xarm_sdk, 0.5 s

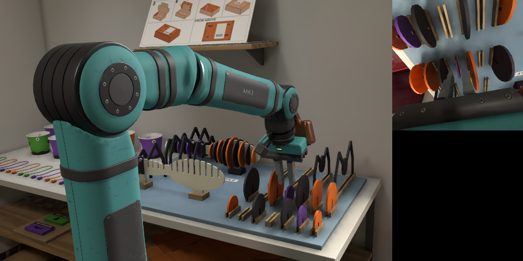R 632 -31 93, 26 1 -97, -3 100 0, 18. Camera -346 -433 475, 80 56 -22, 56 -83 -6
arm.set_servo_cartesian([631.6, -30.5, 93.2, -180.0, 15.0, -178.4])
arm.set_gripper_position(143)

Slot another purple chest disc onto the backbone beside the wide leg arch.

arm.set_servo_cartesian([631.6, -30.6, 63.7, -179.9, 15.0, -178.4])
